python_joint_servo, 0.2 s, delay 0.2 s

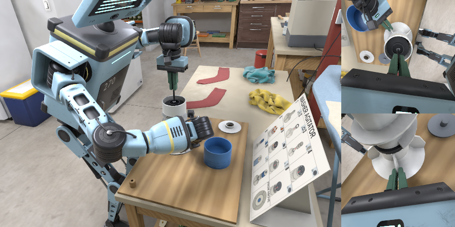R joints 88 34 -73 79 -71 88 -93, 472 -126 820, -46 48 -75, 72 69 0, 5. L joints 126 2 -80 91 -81 100 -5, 418 -67 1048, 0 0 -100, -100 10 0, 5. Torso joints 408. Camera 698 -890 1443, -29 81 -51, 95 31 -5
right.servo_j([1.537, 0.590, -1.274, 1.382, -1.242, 1.531, -1.627])
right.gripper.move(0.005)
left.servo_j([2.193, 0.038, -1.396, 1.591, -1.406, 1.744, -0.085])
left.gripper.move(0.005)
torso.move(0.408)

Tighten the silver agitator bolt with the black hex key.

right.servo_j([1.538, 0.588, -1.274, 1.379, -1.241, 1.536, -1.633])
right.gripper.move(0.000)
left.servo_j([2.152, 0.024, -1.357, 1.581, -1.444, 1.785, -0.991])
left.gripper.move(0.000)
